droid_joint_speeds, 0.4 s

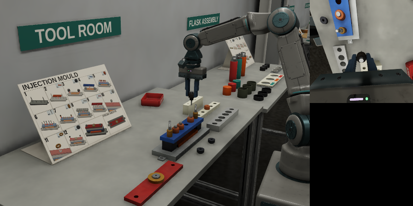R joints 56 27 52 95 -21 70 -84, 532 -145 147, -1 1 -100, 100 -8 -1, 27. Torso joints 429. Base. Camera 48 1138 566, 44 -84 -32, -89 -46 0

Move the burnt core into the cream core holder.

[0.19, 0.22, -0.15, -0.24, -0.11, 0.03, -0.38, 0.81, 0.000, 0.000, 0.000, 0.000]
